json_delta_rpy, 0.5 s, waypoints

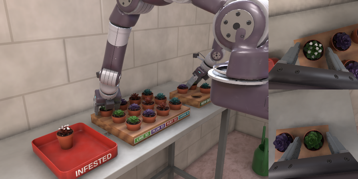R 510 -361 914, 58 4 -82, 7 -100 0, 75. L 589 166 911, 52 -26 -81, -45 -89 0, 74. Camera -124 688 1297, 68 -66 -32, -70 -71 -2

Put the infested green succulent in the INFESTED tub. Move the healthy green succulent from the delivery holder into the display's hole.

{"right": {"position": {"x": 0.4, "y": 0.1, "z": 5.8}, "grip": 0.58}, "left": {"position": {"x": 0.2, "y": 0.0, "z": 3.8}, "rotation": {"roll": -0.2, "pitch": -0.1, "yaw": 0.1}, "grip": 0.58}}
